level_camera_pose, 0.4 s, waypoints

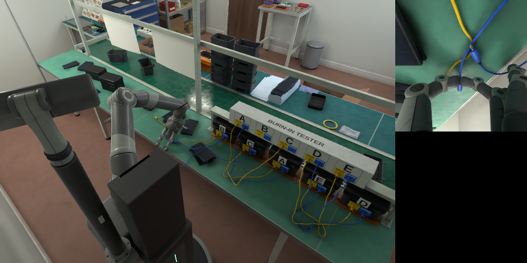R -209 1099 1153, -34 94 7, -38 -7 -92, 0, tips 0 -14 159, 30 108 170, 0 8 161, -30 109 168. Base. Camera 1868, -2 68 74, 100 3 0
R448775538466594507462493408000t500500500i500500500m500500500r500500500 B500500500

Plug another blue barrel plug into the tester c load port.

R448764538467594510462496408000t500507495i500494503m500490494r500488507
